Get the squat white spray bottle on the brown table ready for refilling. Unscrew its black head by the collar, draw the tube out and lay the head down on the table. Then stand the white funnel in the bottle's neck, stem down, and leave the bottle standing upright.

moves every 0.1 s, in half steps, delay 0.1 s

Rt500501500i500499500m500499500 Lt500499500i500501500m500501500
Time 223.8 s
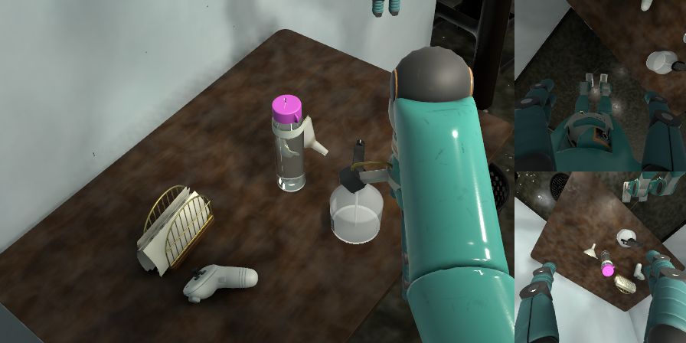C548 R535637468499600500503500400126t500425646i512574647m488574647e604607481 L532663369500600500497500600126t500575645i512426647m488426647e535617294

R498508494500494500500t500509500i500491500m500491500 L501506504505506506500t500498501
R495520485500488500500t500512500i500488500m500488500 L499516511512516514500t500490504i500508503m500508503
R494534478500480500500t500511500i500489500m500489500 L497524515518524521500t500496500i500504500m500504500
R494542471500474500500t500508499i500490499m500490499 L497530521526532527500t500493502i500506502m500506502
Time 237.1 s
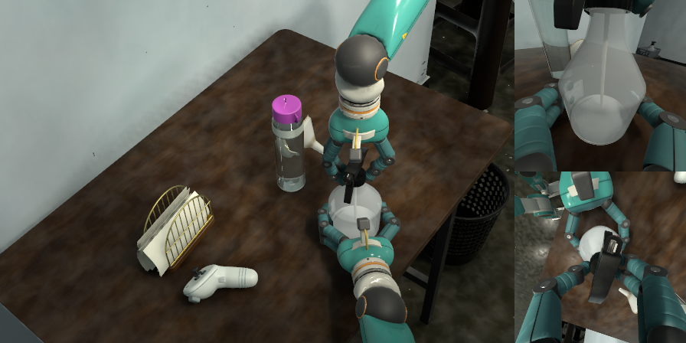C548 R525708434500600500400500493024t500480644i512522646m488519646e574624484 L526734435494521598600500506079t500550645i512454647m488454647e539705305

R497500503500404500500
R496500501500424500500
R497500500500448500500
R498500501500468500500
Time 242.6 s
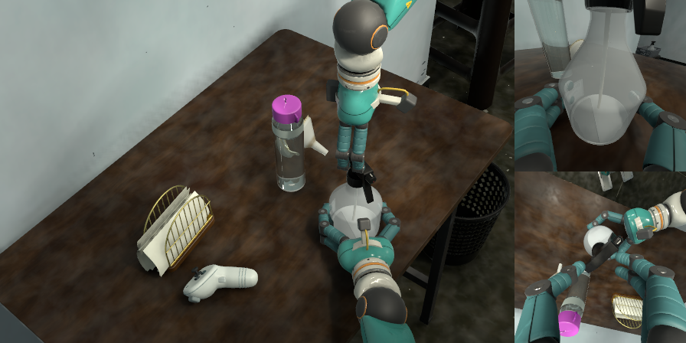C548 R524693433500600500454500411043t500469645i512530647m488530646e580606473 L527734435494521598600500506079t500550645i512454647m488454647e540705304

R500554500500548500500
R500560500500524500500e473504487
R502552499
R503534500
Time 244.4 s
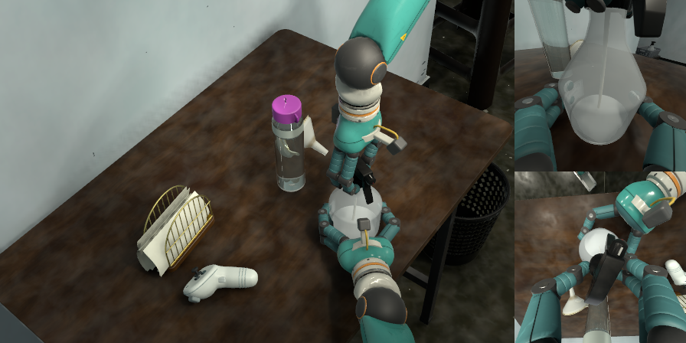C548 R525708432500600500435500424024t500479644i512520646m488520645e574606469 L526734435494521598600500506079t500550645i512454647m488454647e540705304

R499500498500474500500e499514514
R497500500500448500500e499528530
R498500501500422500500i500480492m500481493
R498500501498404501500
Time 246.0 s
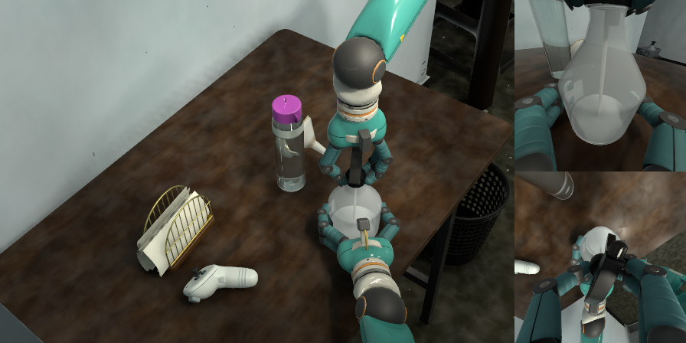C548 R524707432500600500591500541024t500479644i512520646m488520646e573620481 L526734435494521598600500506079t500550645i512454647m488454647e539705304

R499498498498396501500
R499498498498396501500 Lt500470497i500526495m500526496
R499498498498396501500
R500498497498396501500e501512507
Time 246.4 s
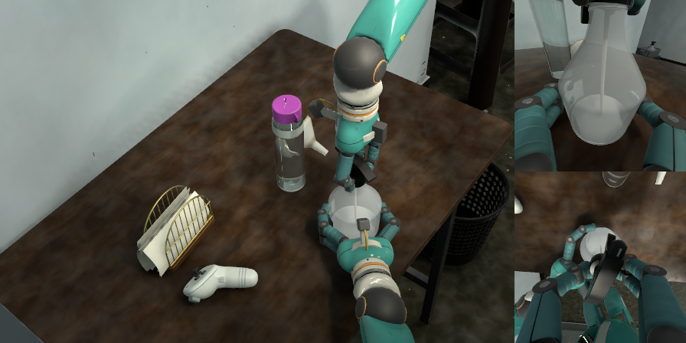C548 R524707432500600500536500593024t500479644i512520646m488520646e573621482 L526734435494521598600500506079t500550645i512454646m488454646e539704304

R500498497498396501500
R500498500498394501500
R500500500498394501500
R500500500499396498500
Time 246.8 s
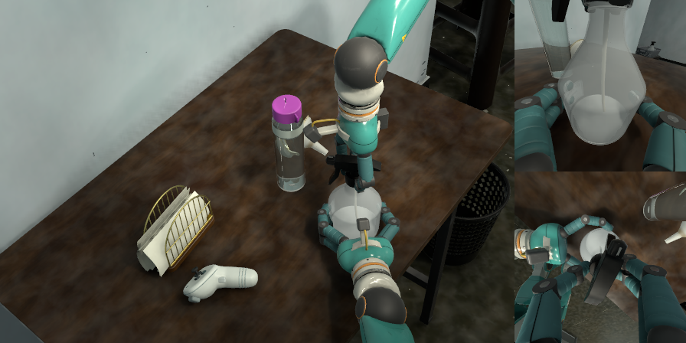C548 R525707432500600500459500591024t500479645i512520646m488520646e573623483 L526734434494521598600500506079t500550645i512454646m488454646e539705304

R500498500499396498500
R500498500498396501500
R500500500498396501500e502512509
R501500502500396500500
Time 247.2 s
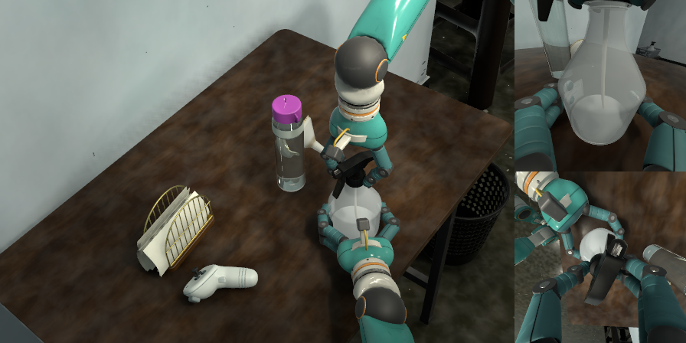C548 R525707432500600500407500536024t500479645i512520646m488520646e573624484 L526734434494521598600499506079t500550645i512454646m488453646e539705304

R498498501499396498500
R500498500499400498500
R500500500500420500500 Lt500471498m500525497
R500500500500444500500
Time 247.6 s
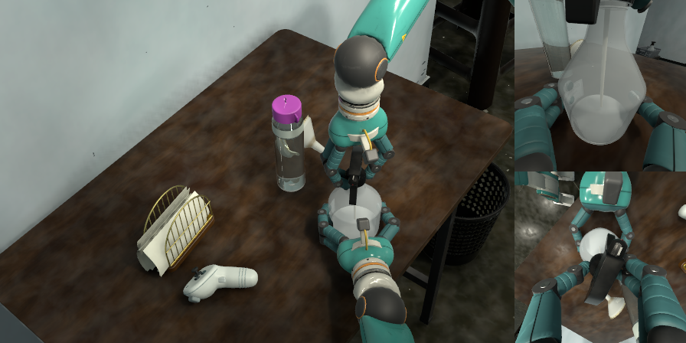C548 R525707432500600500406500467024t500479645i512520646m488520646e574625484 L526734435494521598600500506079t500550645i512454646m488453646e539705304

R500500500500464500500
R498500501500478500500
R498500501500490500500
hold
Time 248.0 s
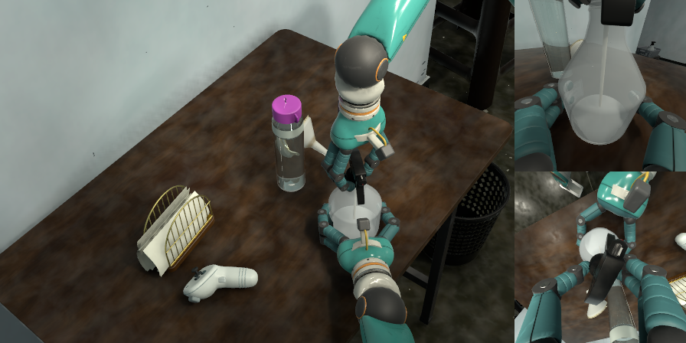C548 R525707432500600500414500450024t500479645i512520646m488520646e574625484 L526734435494521598600500506079t500550645i512454646m488453646e539705304

R499500498500500500500 Lt500470497m500526496
hold
Rt500519492i500485495m500485495
Rt500507498i500495499m500495499
R500498500t500499500i500501500m500501500
Rt500498500i500502500m500502500
R500500500t500498500i500503500m500503500
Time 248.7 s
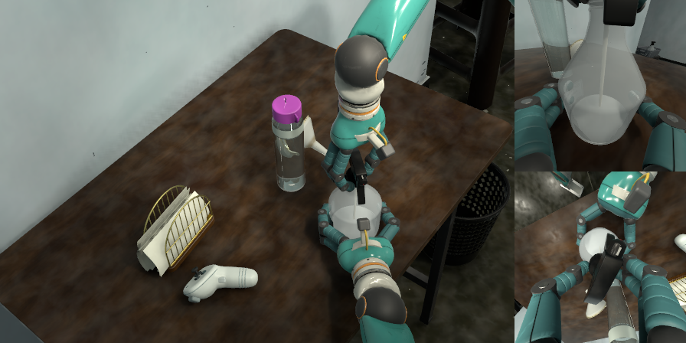C548 R525707432500600500414500449028t500476645i512521646m488521646e574625484 L526734435494521598600500506079t500550645i512454646m488453646e539705304

Rt500497500i500504500m500504500
Rt500488500i500513500m500513500
Rt500478499i500519500m500520500
Rt500483500i500517500
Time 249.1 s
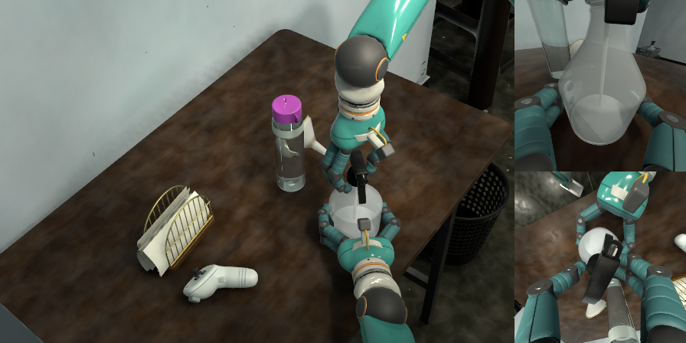C548 R525707432500600500414500449051t500464645i512532646m488532646e574625484 L527734435494521598600500506079t500550645i512454646m488453646e539705304

Rt500491500m500511500
hold
hold
hold
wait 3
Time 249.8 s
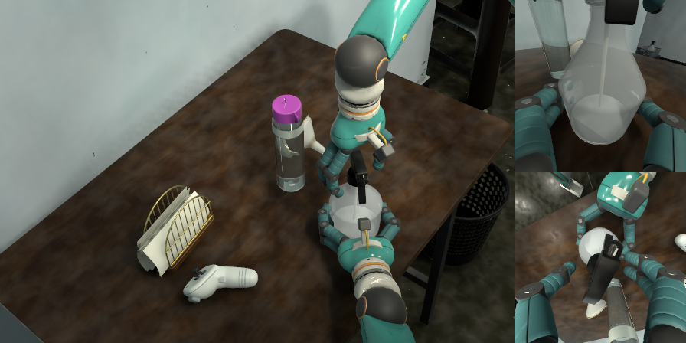C548 R525707432500600500414500450070t500455645i512543646m488543646e574625484 L527734435494521598600500506079t500550645i512454646m488454646e539705304

R500494500
R500470500
R498444501
R500426503496502501500
R502420509490508504500
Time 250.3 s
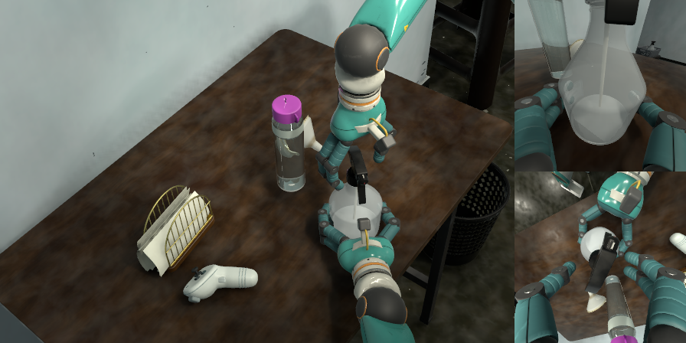C548 R525698432500600500414500450070t500455645i512543646m488543646e577624486 L527734435494521598600500506079t500550645i512454646m488454646e539705304

R511448525475518511500
R521484540459528517500
R526502549451532516500e615622572
R526506546449534515500e618618548
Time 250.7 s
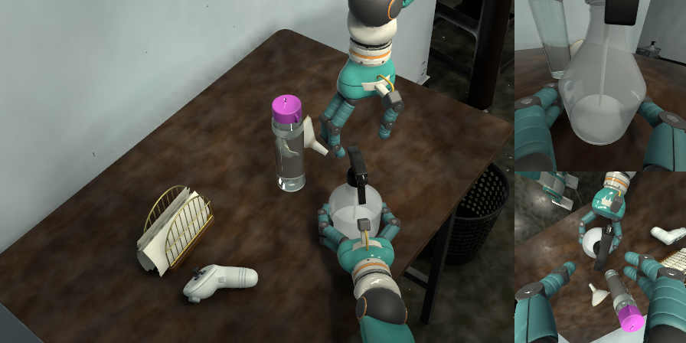C548 R528689438489597478408481466070t500455645i512543646m488543646e596642499 L526734435494521598600500506079t500550645i512454646m488454646e540705304

R523508541448532513500
R520512535445530510500
R515520527444528506500
R510528521443526504500
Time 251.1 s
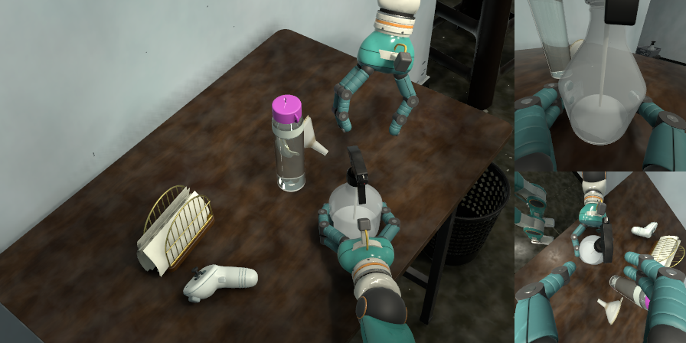C548 R532691446471579446406466500070t500455645i512543646m488543646e619667502 L526734435494521598600500506079t500550645i512454646m488454646e540705304

R507532515442524503500
R506532513442522500500e551618461
R504532507441518499500e527646442
R499536498439514497500e508652427
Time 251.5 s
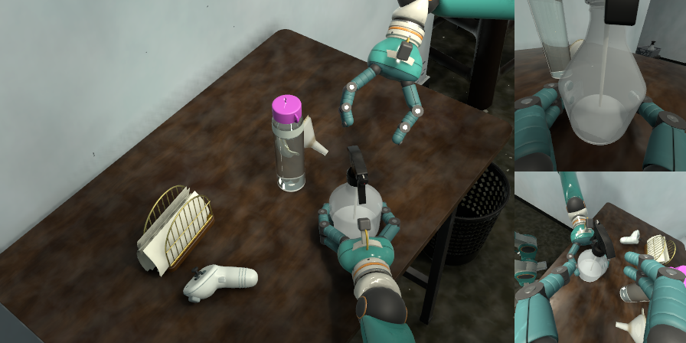C548 R533697449459550424409472531070t500455645i512543646m488543646e630693494 L527734435494521598600500506079t500550645i512454646m488454646e540705304

R494538490439510497500e501630422
R493538485441508496500e492612417
R494530487452504497500e491582431
R495522488466502498500e495548454
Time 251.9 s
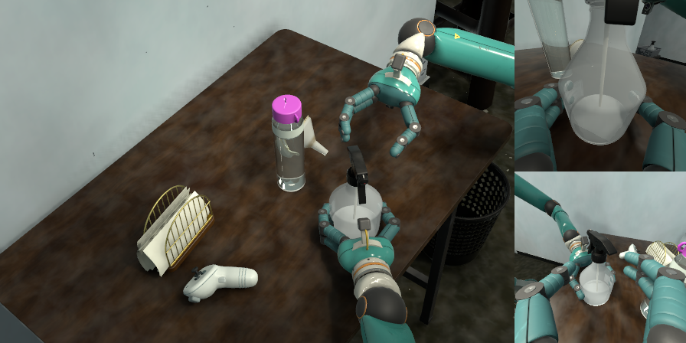C548 R532704447453513412412492546070t500455645i512543646m488543646e629718477 L527734435494521598600500506079t500550645i512454646m488454646e540705304

R496514493479502497500e498524473
R497508497487500498500
R499504498494500500500
R500502500
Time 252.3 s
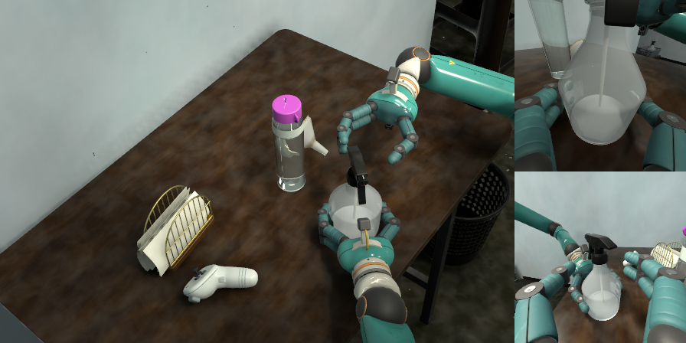C548 R532707446453500412412500547070t500455645i512543646m488543646e629721473 L526734435494521598600500506079t500550645i512454646m488454646e540705304

R501500502500500500500
hold
R499500498t500505500i500496500m500495500
R491500484i500495500
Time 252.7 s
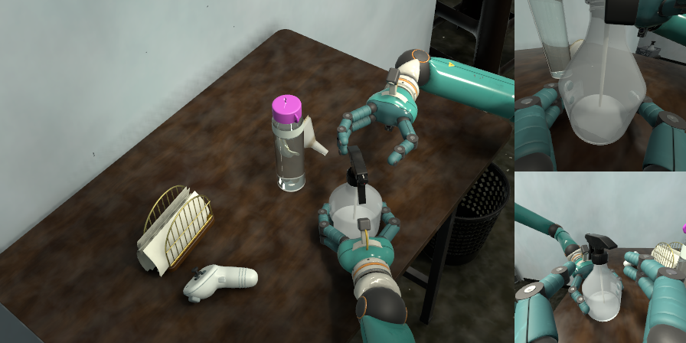C548 R532707446453500412412500547070t500455645i512543646m488543646e629721472 L526734435494521598600500506079t500550645i512454646m488454646e540705305

R484500469500502500500t500505500i500495500m500495500
R480500462t500505500i500495500m500495500
R479500460t500505500i500495500m500495500
R480500465t500505500i500495500m500495500
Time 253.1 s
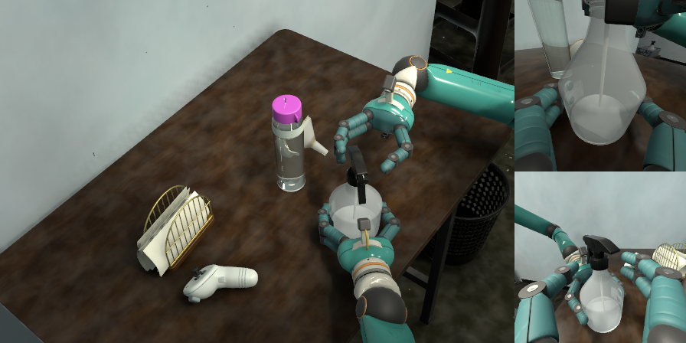C548 R528707439452500412412500548058t500462645i512537646m488537646e626723471 L526734435494521598600500506079t500550645i512454646m488454646e540705305

R485500473t500505500i500495500m500495500
R493500485t500505500i500495500m500495500
Rt500505500i500495500m500495500
Rt500505500i500495500m500495500
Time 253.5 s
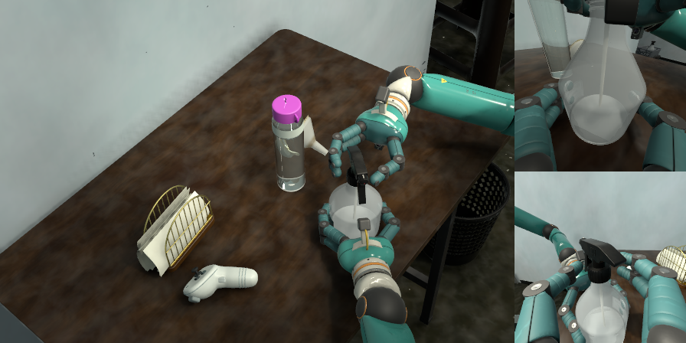C548 R525707434452500412412500548046t500468645i512531646m488531646e625724470 L526734435494521598600500506079t500550645i512454646m488454646e540705305

Rt500505500i500495500m500495500
Rt500505500i500495500m500496500
Rt500505500i500495500m500496500
Rt500505500i500495500m500496500
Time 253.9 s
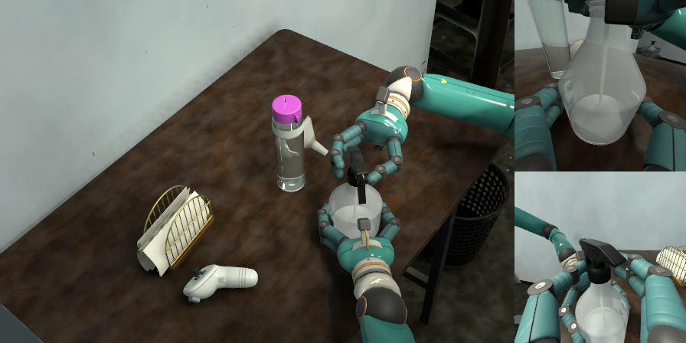C548 R525707434452500412412500548035t500473645i512526646m488526646e625724470 L526734435494521598600500506079t500550645i512454646m488454646e540705305

Rt500499500i500495500m500496500
Rt500499500i500495500m500496500
Ri500495500m500501500
Ri500495500m500501500
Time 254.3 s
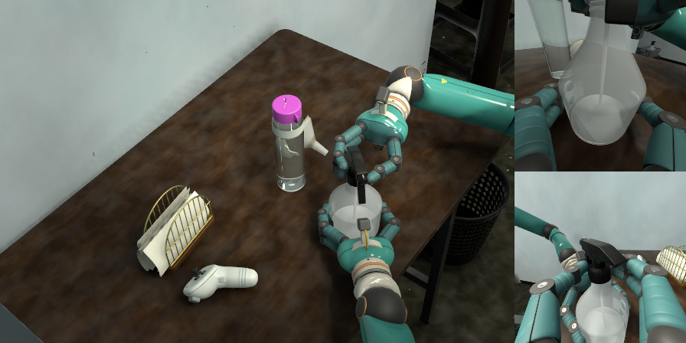C548 R525707434452500412412500548031t500474646i512520646m488522647e625724470 L526734435494521598600500506079t500550645i512454646m488454646e540705305

Ri500495500
Ri500495500
Ri500495500
Ri500495500
